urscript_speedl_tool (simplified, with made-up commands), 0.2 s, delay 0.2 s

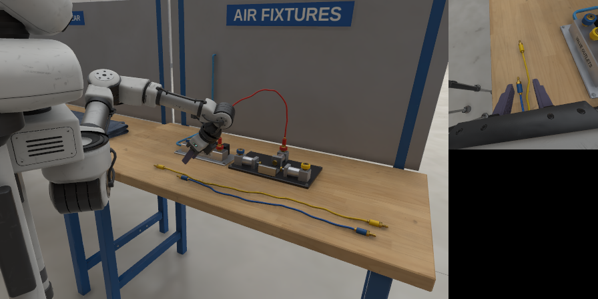R -112 405 996, -52 78 35, 50 -6 87, 39. Camera 490, 1 35 94, 100 -2 0

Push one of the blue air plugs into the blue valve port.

speedl(in_tool([-0.022, -0.012, 0.035, -0.01, 0.06, 0.09]), a=5)
rq_move(164)
